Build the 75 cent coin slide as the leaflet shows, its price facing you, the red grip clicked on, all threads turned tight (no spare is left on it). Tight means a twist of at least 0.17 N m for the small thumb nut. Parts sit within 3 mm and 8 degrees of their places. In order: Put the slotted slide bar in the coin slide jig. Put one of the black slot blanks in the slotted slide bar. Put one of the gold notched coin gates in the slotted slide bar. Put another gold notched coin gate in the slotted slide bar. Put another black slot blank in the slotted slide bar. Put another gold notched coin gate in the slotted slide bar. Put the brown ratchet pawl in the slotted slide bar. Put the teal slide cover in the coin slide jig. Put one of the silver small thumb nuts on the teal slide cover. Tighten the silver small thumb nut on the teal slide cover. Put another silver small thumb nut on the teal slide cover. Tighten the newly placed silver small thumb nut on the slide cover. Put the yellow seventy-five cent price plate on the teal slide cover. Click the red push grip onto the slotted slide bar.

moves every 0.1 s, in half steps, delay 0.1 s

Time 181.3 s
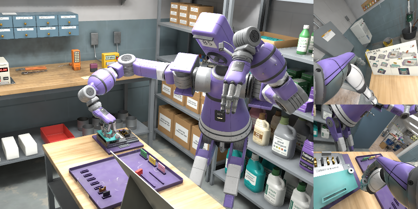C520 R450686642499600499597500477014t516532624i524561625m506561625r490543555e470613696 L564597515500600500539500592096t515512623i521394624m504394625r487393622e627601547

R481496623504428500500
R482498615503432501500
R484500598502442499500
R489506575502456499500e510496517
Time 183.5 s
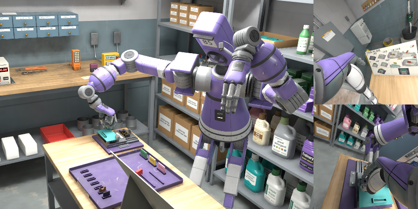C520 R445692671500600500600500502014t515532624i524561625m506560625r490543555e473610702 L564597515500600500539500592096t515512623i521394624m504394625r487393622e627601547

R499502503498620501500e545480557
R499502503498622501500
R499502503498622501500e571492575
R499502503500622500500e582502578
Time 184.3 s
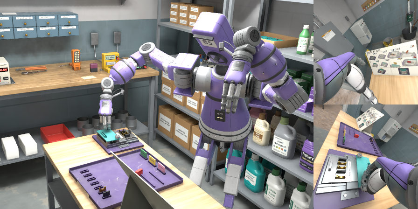C520 R445692671500600501478501403014t515532624i524561625m506561625r490543555e499598725 L565597516500600500539500592096t515512623i521394624m504394625r487393622e627601547

R502502503498584501500
R501500502500572500500
R502500499500568500500e452422417
R502502499498562501500
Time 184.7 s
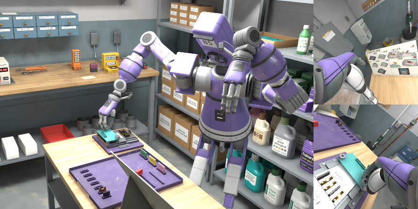C520 R445692671500600501431501427014t515532624i524561625m506561625r490543555e497586719 L565597515500600500539500592096t515512623i521394624m504394625r487393622e627601547

R502502499498556501500
R502502499500554500500e459468427
R503502501502552499500e456468408
R503500501502546499500t504516495e452470385
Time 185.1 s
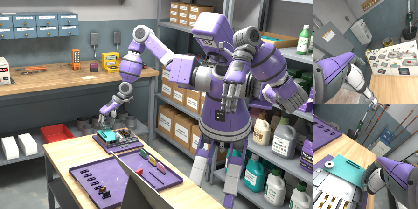C520 R446692671500600500406500467014t515532624i524561625m506561625r490543555e485574698 L564597516500600500539500592096t515512623i521394624m504394625r487393622e627601547

R503500501500540500500e453476366
R503500501500538500500e455488349
R500500500500538500500e464500337
R502502499500538500500e476516328
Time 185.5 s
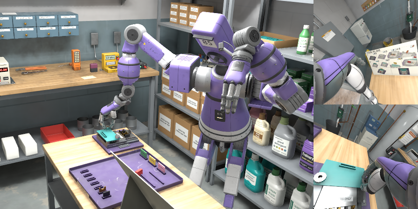C520 R446692671500600500400500496014t516533624i524562625m506561625r490543555e476571668 L564597515500600500539500592096t515512623i521394624m504394625r487393622e627601547

R502502499500538500500e490534325
R501502502499542498500e505546328
R501502502499534498500e510540378
R501502502501518497500
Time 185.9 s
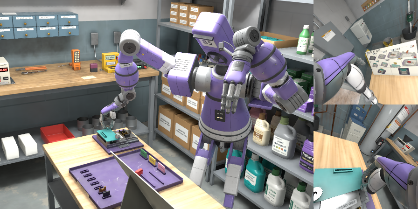C520 R446692671500600499403500524014t516533624i524561625m506561625r490543555e476579636 L564597515500600500539500592096t515512623i521394624m504394625r487393622e627601547

hold
hold
R501502502500500500500
hold
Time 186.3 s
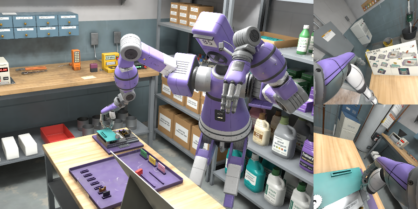C520 R446692671501600499404501528014t516533624i524562625m506561625r490543555e477579634 L564597515500600500539500592096t515512623i521394624m504394625r487393622e627601547

Rt501515495
hold
R501500502
hold
R501498502
R501496502
R501496502
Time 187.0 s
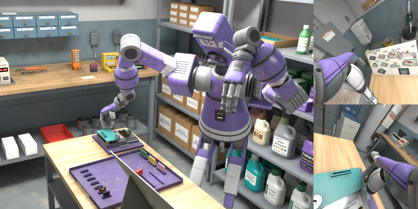C520 R446692671501600499404501528014t516533624i524562625m506561625r490543555e477579634 L564597515500600500539500592096t515512623i521394624m504394625r487393622e627601547

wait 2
R499498503t501509497i499494498m500496498
R499502503499498503500t500502500i500499500m500499500
Rt500499500i500501500m500501500
R501500502501496502500t500499500i500502500m500502500
R500500500502474499500t500499500i500502500m500502500
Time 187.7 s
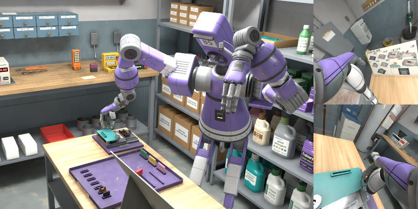C520 R446692671500600499404500527017t516530624i524563626m506562626r490543555e476579635 L565597515500600500539500592096t515512623i521394624m504394625r487393622e627601547

R500500500500448500500t500498500i500503500m500503500
R498500501500416500500t499494500i500506500m500507500r500499503e476514555
R498500501500392500500t499494500r500499505
R500502500500380500500t499496500i500503500r500499505e472532552
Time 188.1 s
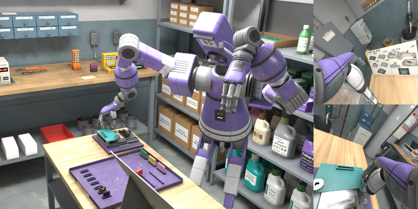C520 R445692672500600500401500483026t516526624i524568626m506567625r490542557e472581644 L564597515500600500539500592096t515512623i521394624m504394625r487393622e627601547

R502502499497378499500m500501500r500499506
R501500502497376499500r500499505e475542530
R501500502499376498500r500499504
R499500503500378500500e483540514
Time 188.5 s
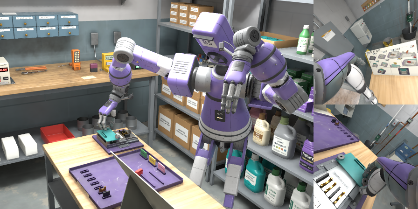C520 R446692671500600500450500413031t515524624i524570626m506570625r490541564e467589651 L565597515500600500539500592096t515512623i521394624m504394625r487393622e627601547

R498500501500380500500
R498500501500378500500e489536497
R499500498499378498500
R499500498499382498500e496530472
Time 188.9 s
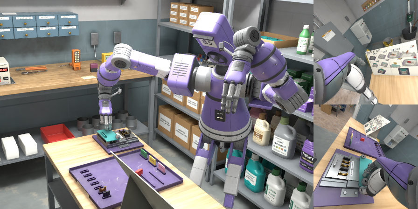C520 R446692672500600500535500406031t515524624i524570626m506570625r490541566e465596651 L564597515500600500539500592096t515512623i521394624m504394625r487393622e627601547

R499500498500380500500
R499500498500378500500e508514448
R499500498502378499500
R502500499502380499500e518484449
